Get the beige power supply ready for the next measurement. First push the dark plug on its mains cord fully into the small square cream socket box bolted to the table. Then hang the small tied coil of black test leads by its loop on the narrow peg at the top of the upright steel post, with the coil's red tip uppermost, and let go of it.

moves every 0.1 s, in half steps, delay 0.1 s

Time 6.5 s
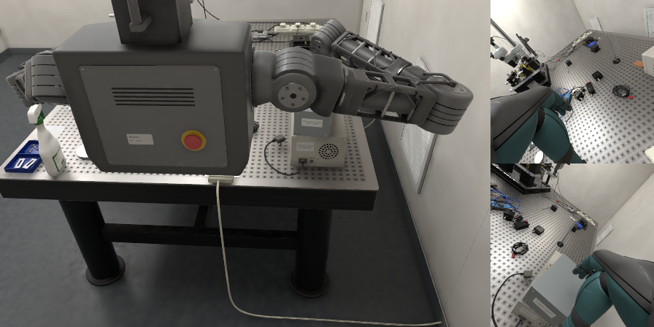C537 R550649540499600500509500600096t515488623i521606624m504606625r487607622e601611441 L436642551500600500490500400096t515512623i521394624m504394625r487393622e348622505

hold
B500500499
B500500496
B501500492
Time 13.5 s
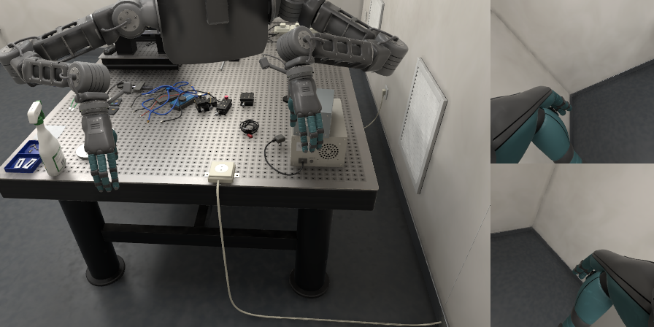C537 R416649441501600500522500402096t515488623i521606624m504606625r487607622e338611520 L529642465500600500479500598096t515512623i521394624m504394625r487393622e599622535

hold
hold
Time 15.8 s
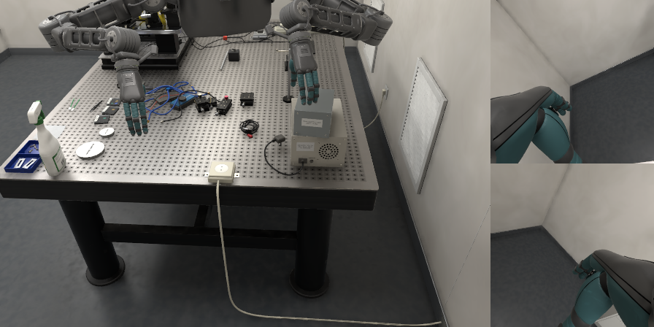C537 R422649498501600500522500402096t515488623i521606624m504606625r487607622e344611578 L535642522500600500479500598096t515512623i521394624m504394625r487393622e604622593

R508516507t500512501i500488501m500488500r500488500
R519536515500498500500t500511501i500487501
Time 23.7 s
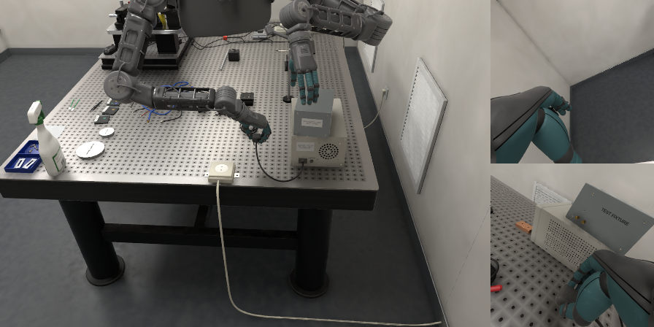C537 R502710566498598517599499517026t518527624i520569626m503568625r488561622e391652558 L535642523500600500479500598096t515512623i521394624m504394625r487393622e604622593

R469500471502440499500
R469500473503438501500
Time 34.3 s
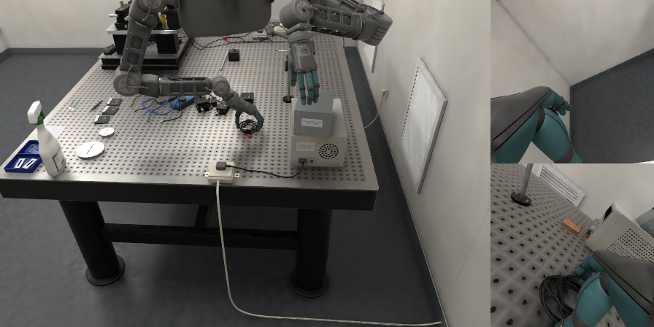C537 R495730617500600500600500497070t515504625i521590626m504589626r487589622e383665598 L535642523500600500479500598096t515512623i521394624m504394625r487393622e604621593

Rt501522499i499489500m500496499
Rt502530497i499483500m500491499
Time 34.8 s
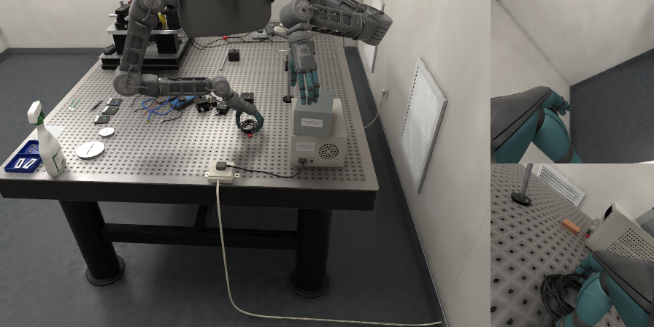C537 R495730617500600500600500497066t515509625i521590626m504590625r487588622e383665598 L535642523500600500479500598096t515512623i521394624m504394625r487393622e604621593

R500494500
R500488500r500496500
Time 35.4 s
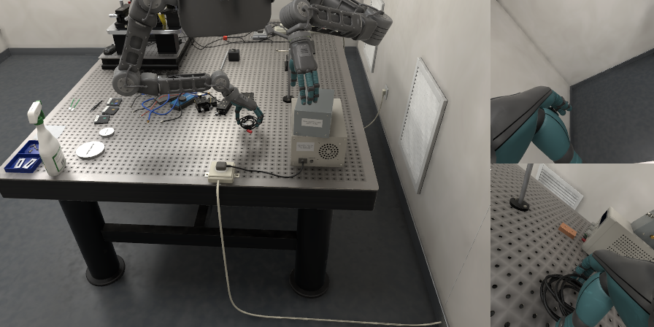C537 R495723617501600498600499497065t515508625i521589626m504588625r487585622e382664598 L535642522500600500479500598096t515512623i521394624m504394625r487393622e604621593

R503408532471472474500e472486498
R503416546467468470500e474486502
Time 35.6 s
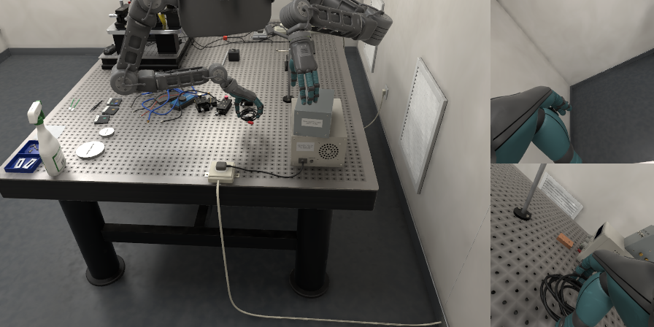C537 R496714619509599491600492505065t515508625i521589626m504588625r487585622e380663599 L535642522500600500479500598096t515512623i521394624m504394625r487393622e604621594

R507430553464466469500
R507442559464466469500
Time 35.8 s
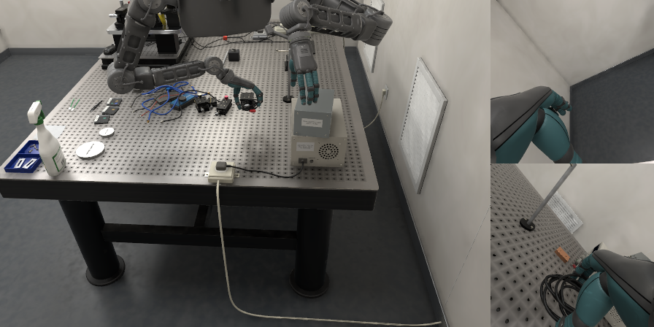C537 R497705624521596480597482519065t516508625i521589626m504588625r487585622e377662599 L535642522500600500479500598096t515512623i521394624m504394625r487393622e604622593

R509454563464468469500t500531495m500489499r501496499
R508464565464468469500
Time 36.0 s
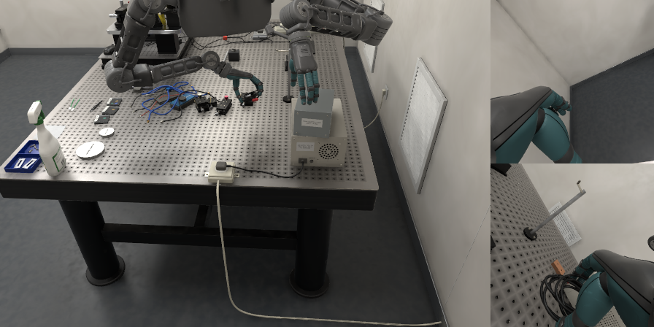C537 R498699630534589471591475533065t516508625i521589626m504588625r487585622e375661600 L535642523500600500479500598096t515512623i521394624m504394625r487393622e604622593

R509472567464466469500
R509474567464466469500
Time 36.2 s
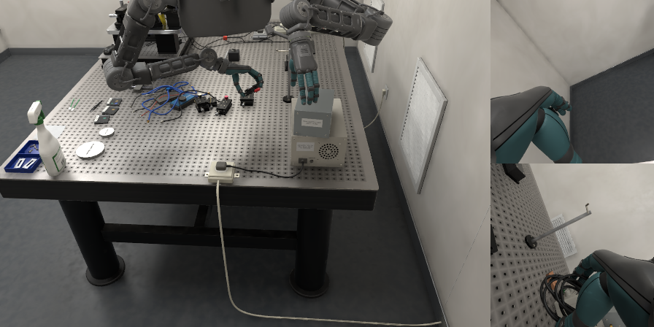C537 R499695636548581465584471546065t515508625i521589626m504588625r488584621e374660602 L535642523500600500479500598096t515512623i521394624m504394625r487393622e604622593

R511476566466466468500e504504504
R511476566467468470500e509506500
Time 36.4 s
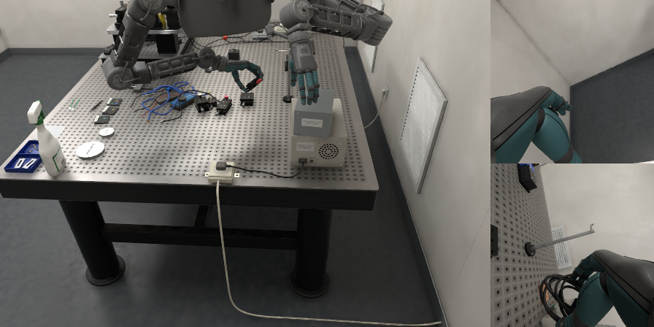C537 R501692643560570461574469559065t515508625i521589626m504588625r488584621e374660603 L535642522500600500479500598096t515512623i521394624m504394625r487393622e604622593

R512478563465468471500
R512476563464466469500
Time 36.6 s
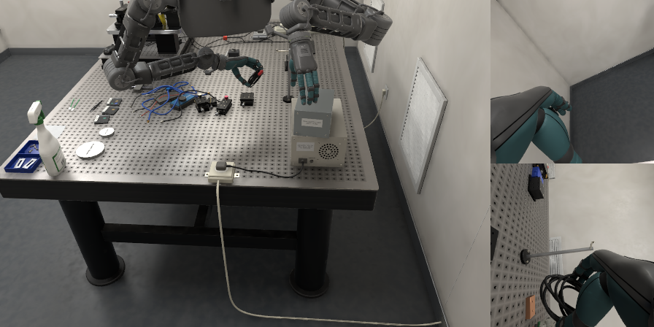C537 R502689650572558461563469571065t515508625i521589626m504588625r488584621e375660604 L535642522500600500479500598096t515512623i521394624m504394625r487393622e604622593

R512476563464466469500
R513476565466466468500
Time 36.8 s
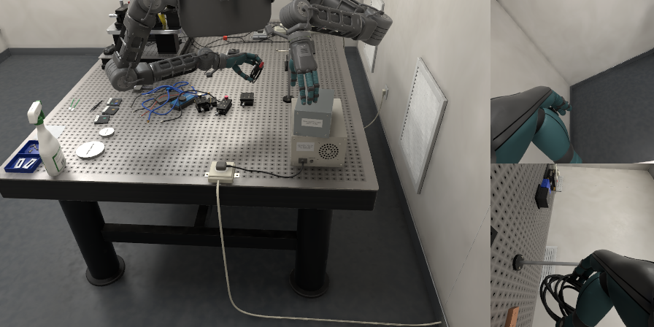C537 R504686656582544464551473582065t515508625i521589626m504588625r488584621e376661604 L535642523500600500479500598096t515512623i521394624m504394625r487393622e604621593

R515474569467468470500
R517472572465468471500e544522493
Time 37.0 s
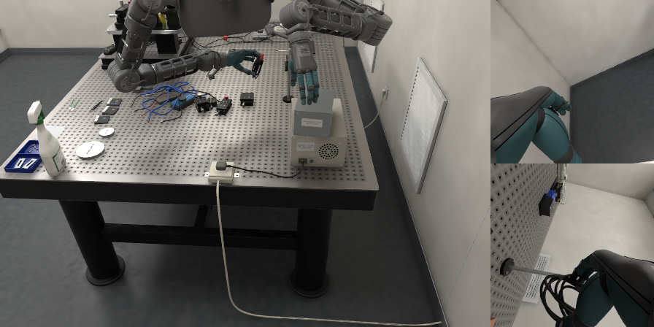C537 R505683664590530469538479590065t515508625i521589626m504588625r488584621e379663604 L535642523500600500479500598096t515512623i521394624m504394625r487393622e604622593

R529470570465468471500
R548474563468468472500
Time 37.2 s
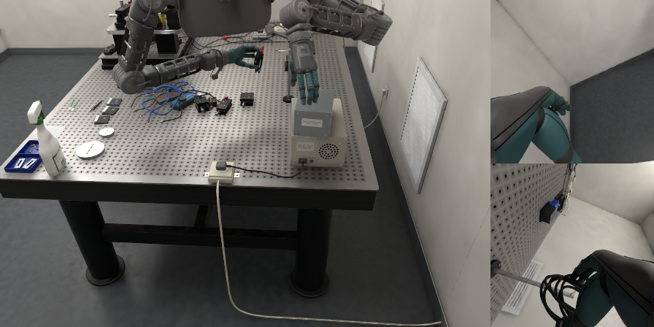C537 R507680671596517476526487596065t515508625i521589626m504588625r488584621e383665604 L535642523500600500479500598096t515512623i521394624m504394625r487393622e604622593

R559480546475474477500
R556490523484484486500
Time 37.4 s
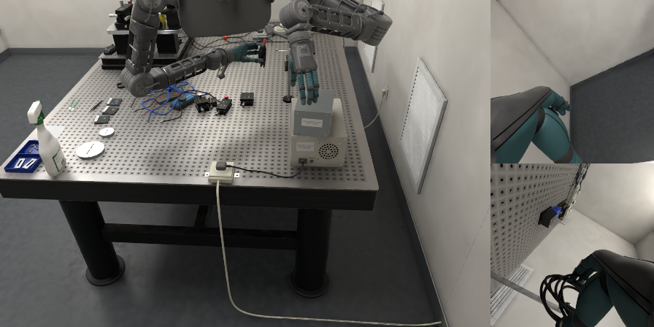C537 R513677678599505486515496599065t515508625i521589626m504588625r488584621e390668603 L534642523500600500479500598096t515512623i521394624m504394625r487393622e604622593

R538496505
R517500498
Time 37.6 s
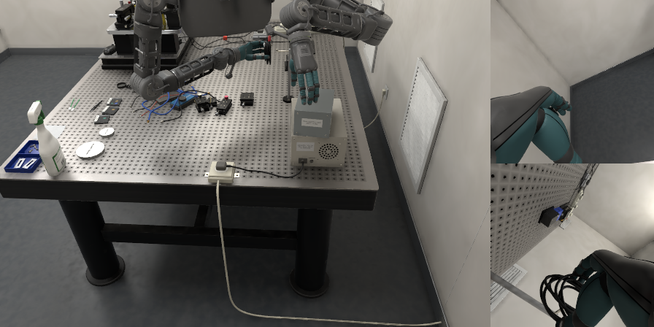C537 R519675680599500490510501599065t515508625i521589626m504588625r488584621e400671600 L535642523500600500479500598096t515512623i521394624m504394625r487393622e604622593

hold
hold
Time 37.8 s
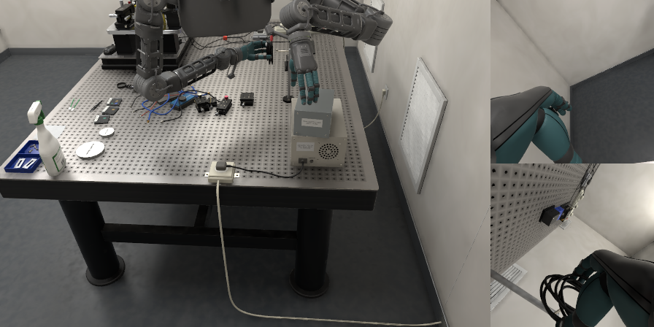C537 R520675680599500490510500599065t515508625i521589626m504588625r488584621e403671599 L535642522500600500479500598096t515512623i521394624m504394625r487393622e604621593

hold
R508498498
R517498498
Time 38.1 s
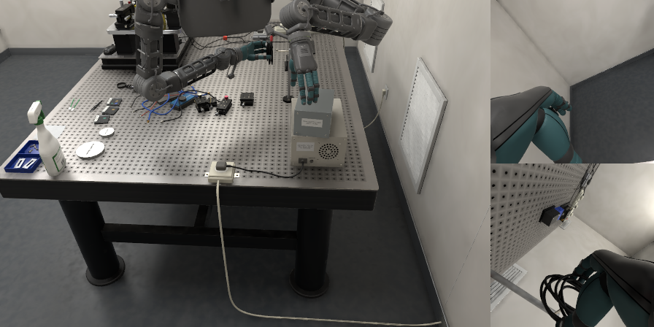C537 R520676680599500490510500599065t515508625i521589626m504588625r488584621e403671598 L535642522500600500479500598096t515512623i521394624m504394625r487393622e604622593

R529498496
R540500495
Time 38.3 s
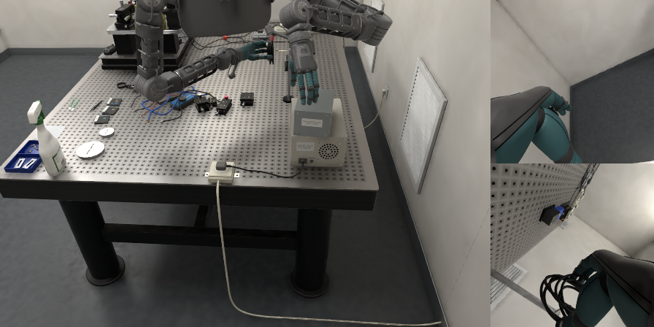C537 R521675679599500490510500599065t515508625i521589626m504588625r488584621e405671598 L535642523500600500479500598096t515512623i521394624m504394625r487393622e604622593

R546502494
R546506494
